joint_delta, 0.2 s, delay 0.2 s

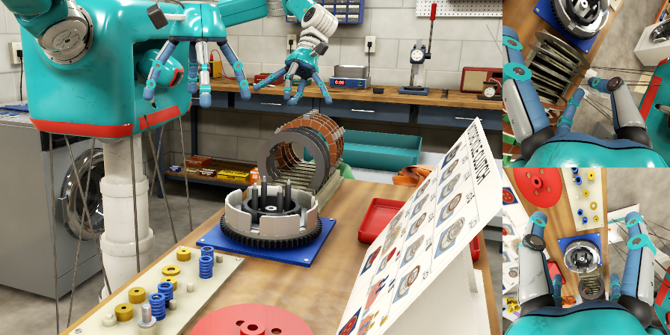R joints 129 93 -122 112 -65 82 93, 382 -405 1150, -1 0 -100, -50 87 1, 126, tips 0 -73 123, 72 0 123, 0 72 123, -72 0 123. L joints 101 48 -96 95 -40 53 -56, 431 40 1088, -21 -54 -82, -16 -80 57, 13, tips 0 13 123, 96 0 108, 0 -13 123, -96 0 109. Torso joints 508. Base. Camera 657 -1074 1242, -26 92 -28, 96 28 2

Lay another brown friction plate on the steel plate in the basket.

R500500500499500500500500 L623444380489383558655500t500500500i500500500m500500500r501500501
